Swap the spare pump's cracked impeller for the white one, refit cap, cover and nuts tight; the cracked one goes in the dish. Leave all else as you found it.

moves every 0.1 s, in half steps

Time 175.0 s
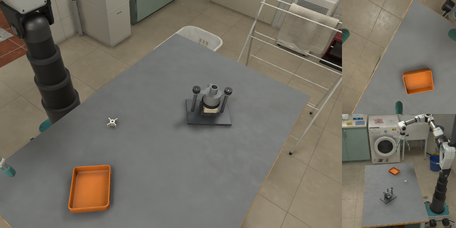C550 R408619313500600500560500580175t500404700i583548700m417548700e324531336

R500498503
B501502503
B502505509
B502507512
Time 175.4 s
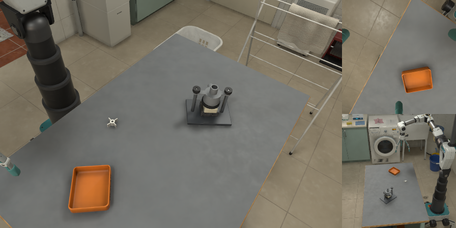C550 R411619313500600500559500581175t500404700i583548700m417548700e326531336

B501505509
R501494507
B500501502
B501502503
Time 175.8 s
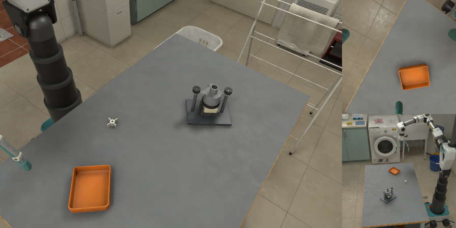C550 R415619315500600500558500582175t500404700i583548700m417548700e329531336

B501503505
B501504507
B501505509
B502506510
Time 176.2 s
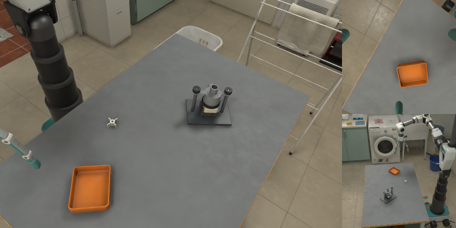C550 R419619316500600500556500583175t500404700i583548700m417548700e333531336

B502507511
B502507512
B503507513
B503508515
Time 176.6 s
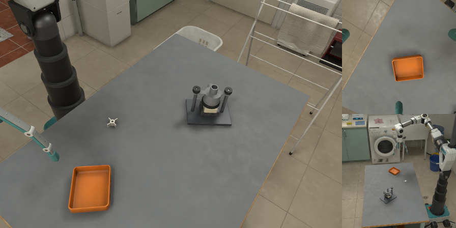C550 R427619320500600500553500585175t500404700i583548700m417548700e340531336

B503509516
B502510516
B503510517
B503510518
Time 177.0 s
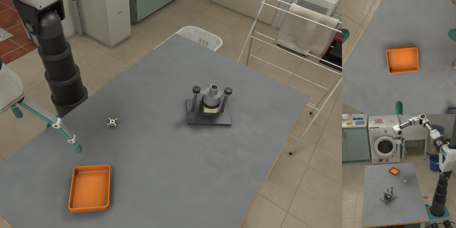C550 R438619324500600500549500587175t500404700i583548700m417548700e350531336

B503510518
B503510518
B503511518
B503511518
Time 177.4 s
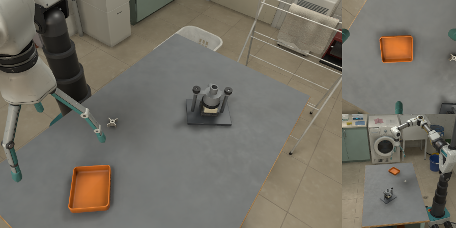C550 R449619330500600500544500590175t500404700i583548700m417548700e360531337

B503511518
B503510518
B503510518
B503509517
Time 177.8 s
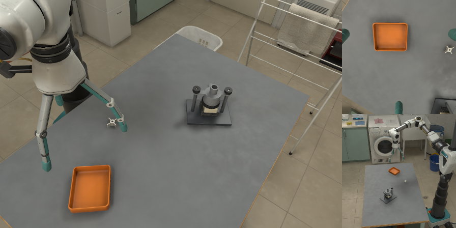C550 R459619336500600500539500592175t500404700i583548700m417548700e370531339

B503509516
B503509515
B503509515
B502508514
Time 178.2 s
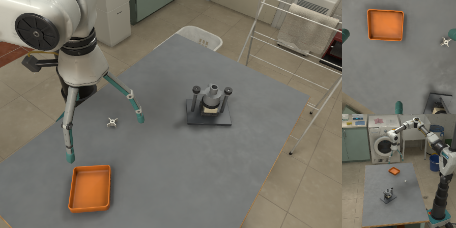C550 R468619341500600500535500594175t500404700i583548700m417548700e379531340

B502507512
B502506511
B502505510
B501504508
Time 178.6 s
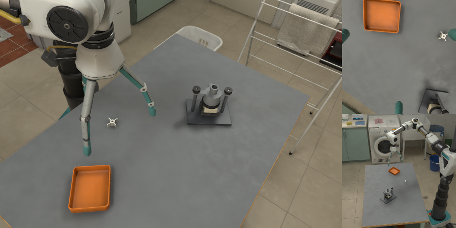C550 R474619346500600500532500595175t500404700i583548700m417548700e385531342

B501504506
B501503505
B501502504
hold
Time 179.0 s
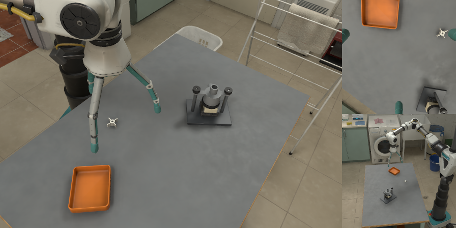C550 R476619347500600500531500595175t500404700i583548700m417548700e388531342

hold
hold
hold
hold
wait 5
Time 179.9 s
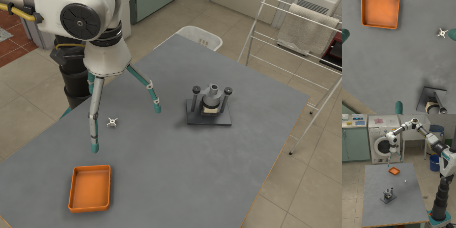C550 R476619347500600500531500595175t500404700i583548700m417548700e388531342

hold
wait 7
B498501504
B491504517
B481507535
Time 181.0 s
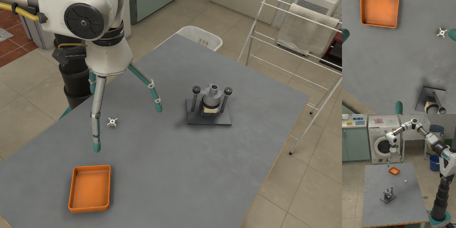C550 R478619349500600500529500596175t500404700i583548700m417548700e390531343

B475509546
B476509544
B484507531
B493503515
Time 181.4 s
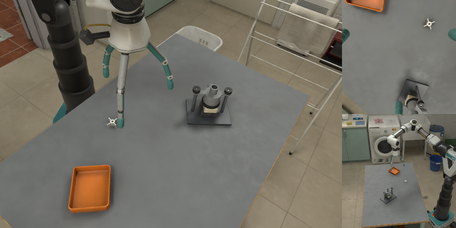C550 R485618366500600500517500598175t500404700i583548700m417548700e399530348

B499500512
B500500523
B498501539
B497503553
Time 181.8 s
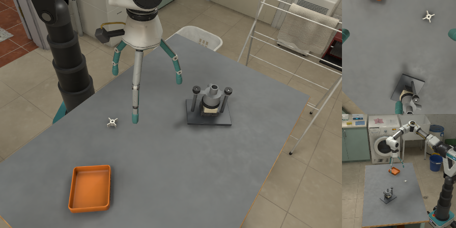C550 R493619370500600501511499599175t500404700i583548700m417548700e408531348

B496504563
B496505571
B495505575
B495504575
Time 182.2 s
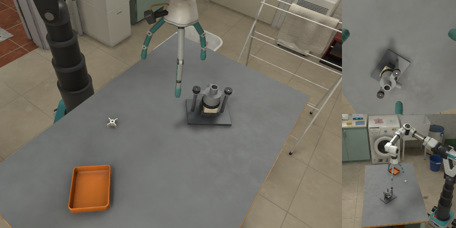C550 R513619394500600500491500600175t500404700i583548700m417548700e434530355

B495504572
B496503567
B497503558
B497502546
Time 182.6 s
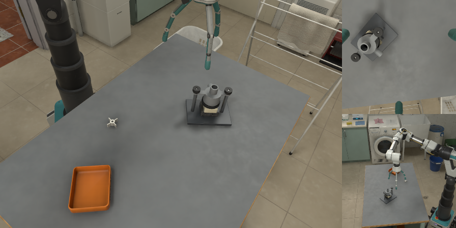C550 R528619420500600500472500596175t500404700i583548700m417548700e458531366

B498502532
B499501517
hold
hold
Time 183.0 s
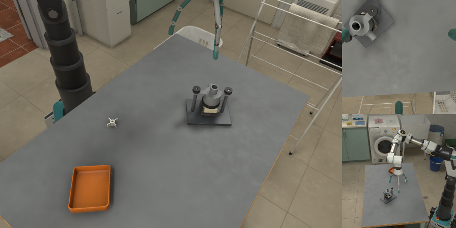C550 R531619428500600500466500594175t500404700i583548700m417548700e465531371

R497498500 B500500500
R497500497t500506500i495497500m505497500
R496502493500502500500t500512500i490494500m510494500
R496506487500506500500t500512500i490494500m510494500
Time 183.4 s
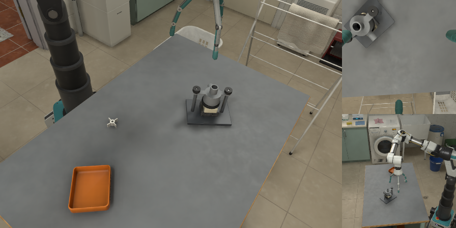C550 R531619428500600500466500594167t500410700i578545700m422545700e465531370

R496508484500510500500t500511500i491495500m509495500
R498510480499512499500t500511500i490495500m510495500
R498510477499514499500t500511500i490495500m510495500
R498512474499514499500t500511500i491495500m509495500
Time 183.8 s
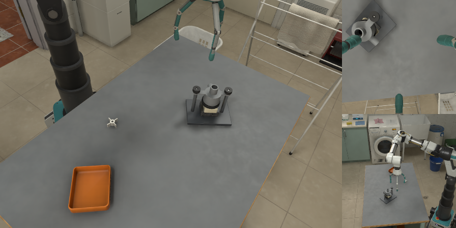C550 R531621424500600500472500596137t500426700i565538700m435538700e463534368

R497512470500514500500t500511500i491494500m509494500
R496516469500514500500t500511500i491494500m509494500
R497516467500514500500t500511500i490494500m510494500
R497518464500516500500t500511500i490494500m510494500
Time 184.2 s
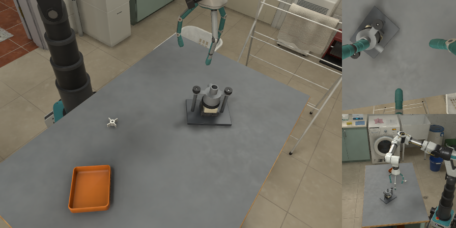C550 R531623420500600500478500598113t500438700i555532700m445532700e461539366

R497518464500516500500t500511500i490494500m510494500
R497518464500516500500t500511500i490494500m510494500
R497518464500514500500t500512500i490494500m510494500
R497516464499514499500t500512500i490494500m510494500
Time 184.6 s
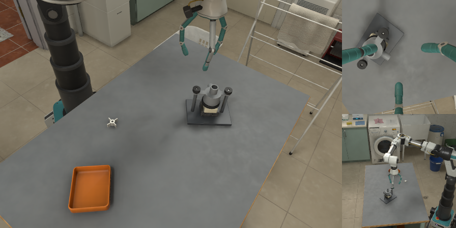C550 R532627413500600501488499599081t500454700i541523700m459523700e458546363

R497516467497514500500t500512500i489494500m511494500e485548487
R498514472497514500500t500512500i489494500m511494500e486520491
R498512474499514501500t500513500i489494500m511494500e492496497
R498510477500516500500t500506500i490494500m510494500e490482498
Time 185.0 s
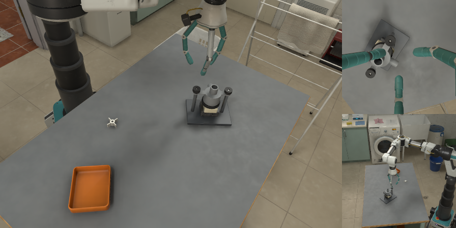C550 R532630408500600500495500600054t500468700i530517700m470517700e456551361

R498510477500516500500t500505500i495497500m505497500e490480498
R498508480500516500500t500504499i496498499m504498499e490480498
R498508480500514500500t500513497i488493496m512493496
R499506484499514499500t500501500i499499500m501499500
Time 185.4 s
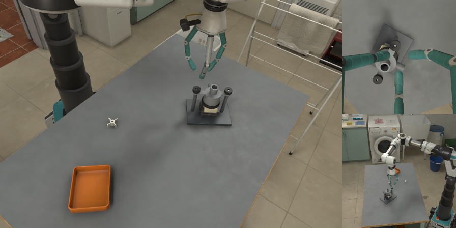C550 R532632404500600500505500600032t500478699i519511699m481511699e454548361

R498506486499514499500i502501501
R498504489500514500500
R498504491500512500500
R499502493
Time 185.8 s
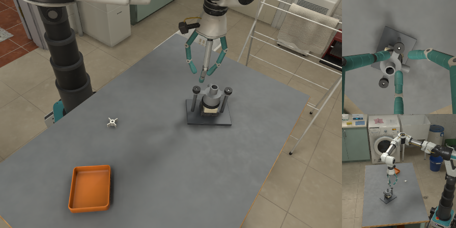C550 R532633402500600500512500599035t500476700i521512699m479512700e454545361

R499502496500506500500
R497500497
R497498500
hold
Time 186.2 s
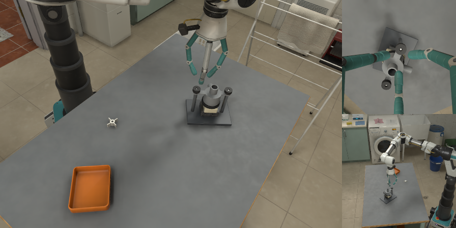C550 R532634401500600500515500599035t500476700i521512699m479512700e453545361

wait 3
R497496503
R496494504
hold
hold
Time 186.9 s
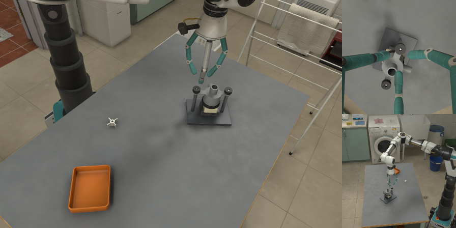C550 R532633401500600500515500599035t500476700i521512699m479512700e453545361

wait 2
R491504502
R486514502
R487528504499502499500
R490540504
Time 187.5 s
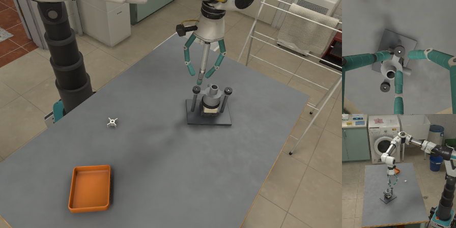C550 R530635401500600500515500599035t500476700i521512699m479512700e453544361

R494548503
R497550503500500500500
R499546501
R499538501
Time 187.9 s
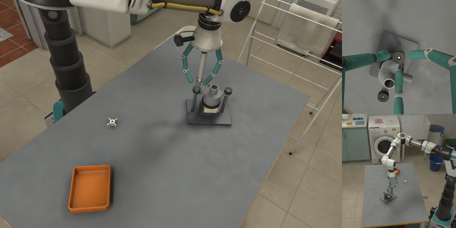C550 R530643401500600500515500599035t500476700i521512699m479512700e454547360

R499530501
R497520503
hold
hold
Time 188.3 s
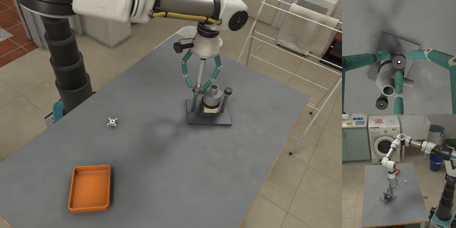C550 R530648401500600500515500599035t500476700i521512699m479512700e454550360

hold
hold
R497498500500498500500t500505500i496498500m505498500
hold
R497498500500496500500t500505500i496498500m505498500
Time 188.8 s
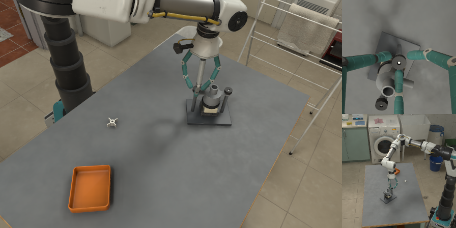C550 R530648401500600500515500599028t500480700i518511700m482510700e454550360

R499498501500496500500t500505500i496498500m504497500
R499498501500496500500t500505500i496498500m504497500
R497498503500494500500t500505500i496498500m504497500
R497498503500486500500t500503499i497498499m503498499
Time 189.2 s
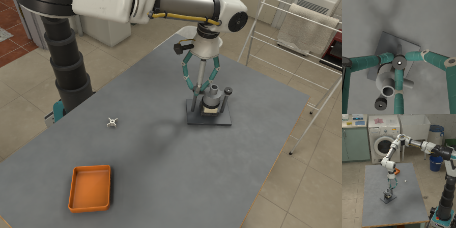C550 R530648401500600500512500599022t500484700i516509700m486508700e454550360

R497498503500470500500t500507497i491494496m509495496
R497498503500434500500t500512495i485491494m515492494
R497496503500398500500t500513495i484491494m517492493
R497496503500370500500t500512496i485491494
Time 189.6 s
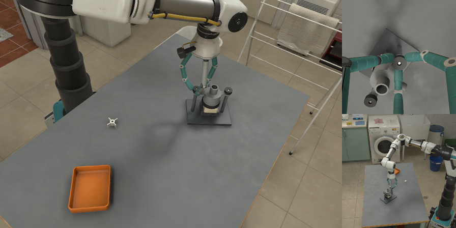C550 R530648401500600500483500599019t500485699i514509699m486507699e454550360

R497496503500358500500
R497496503500354500500
R497496503500352500500m517494494
R497496503500352500500
